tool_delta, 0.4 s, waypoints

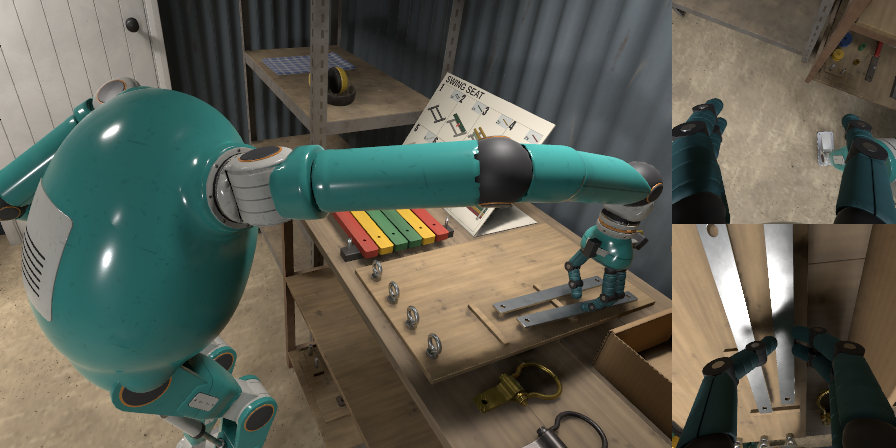R 482 572 637, -4 100 -5, 35 -3 -94, 15, tips 0 -16 145, 12 16 146, -12 16 146. L -429 858 1121, 39 86 33, 65 0 -76, 126, tips 0 75 145, 12 -74 147, -12 -74 147. Base. Camera 1441, 2 55 83, 100 -3 0

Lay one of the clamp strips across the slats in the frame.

R500500510500501500504t500497501i500501501m500501501
